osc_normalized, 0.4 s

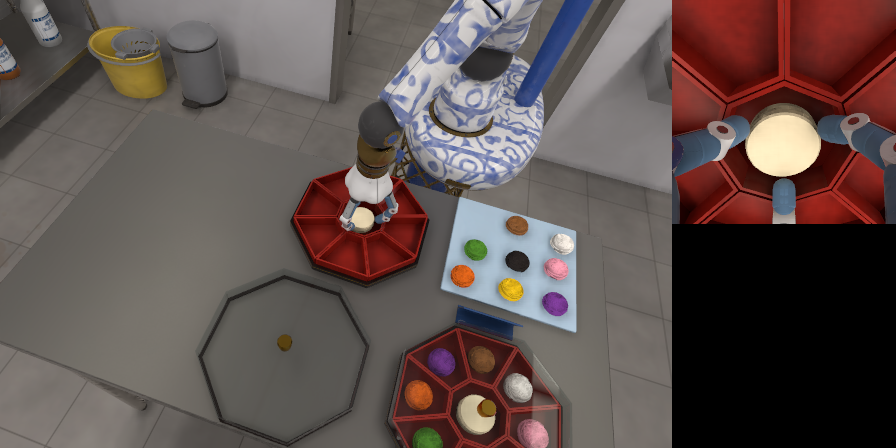R 416 -152 42, 0 0 -100, 81 58 0, 56, tips 0 -36 147, 31 18 146, -31 18 146. Base. Camera 937 -99 757, -55 -11 -83, -30 95 7

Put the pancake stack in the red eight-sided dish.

[0.000, 0.000, 0.018, 0.000, 0.000, 0.000, 0.19, 0.000, 0.000, 0.000, 0.007, 0.003, -0.001, 0.000, 0.000, 0.000, 0.000, 0.000, 0.000]
